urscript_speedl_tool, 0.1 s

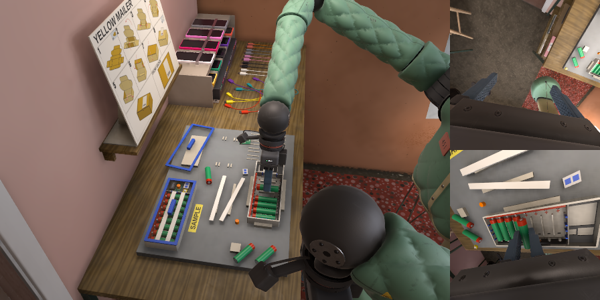R 110 798 736, -5 96 -29, 16 29 94, 17. L 121 540 245, 0 100 0, 4 0 100, 110. Camera 865, -1 67 74, 100 2 0

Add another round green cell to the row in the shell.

speedl(in_tool([0.003, 0.014, 0.044, 0.00, 0.00, 0.00]), a=5) # right
rq_move(222) # right
speedl(in_tool([0.000, -0.001, 0.000, 0.00, 0.00, 0.00]), a=5) # left
rq_move(0) # left
